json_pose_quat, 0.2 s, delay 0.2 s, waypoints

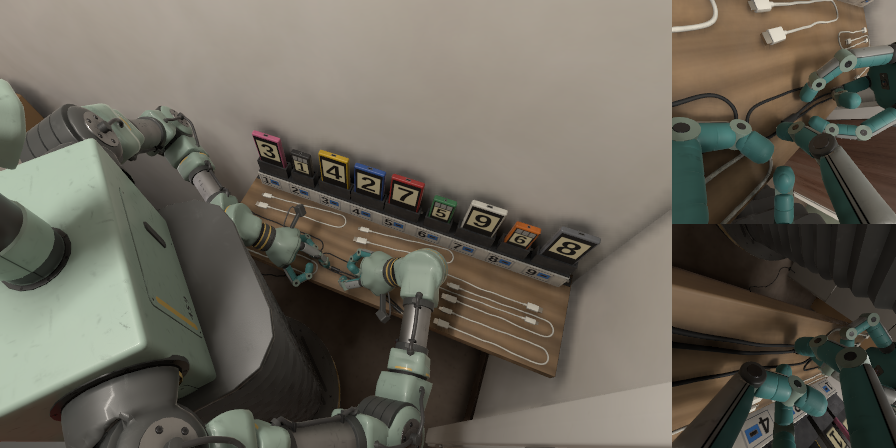R 383 30 815, -39 50 -77, -48 61 64, 31, tips 0 29 103, 18 10 147, -18 10 147. L 338 83 820, 63 -47 -62, 50 -37 79, 10, tips 0 0 146, 16 -9 109, -17 -10 108. Base. Camera 236 -283 1705, 17 45 -88, 89 -44 -5
{"right": {"position": [0.383, 0.030, 0.815], "rotation": [0.110, 0.307, -0.890, -0.320], "gripper": 0.031, "thumb": [0.000, 0.029, 0.103], "index": [0.018, 0.010, 0.147], "middle": [-0.018, 0.010, 0.147]}, "left": {"position": [0.338, 0.083, 0.820], "rotation": [0.391, 0.804, 0.404, 0.195], "gripper": 0.010, "thumb": [0.000, 0.000, 0.146], "index": [0.016, -0.009, 0.109], "middle": [-0.017, -0.010, 0.108]}, "base": [0.000, 0.000, 0.000]}

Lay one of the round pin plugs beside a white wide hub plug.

{"right": {"position": [0.374, 0.042, 0.814], "rotation": [0.109, 0.311, -0.888, -0.319], "gripper": 0.030, "thumb": [0.000, 0.029, 0.102]}, "left": {"position": [0.335, 0.086, 0.814], "rotation": [0.390, 0.803, 0.406, 0.196], "gripper": 0.009, "middle": [-0.017, -0.010, 0.109]}, "base": [0.001, 0.000, -0.001]}
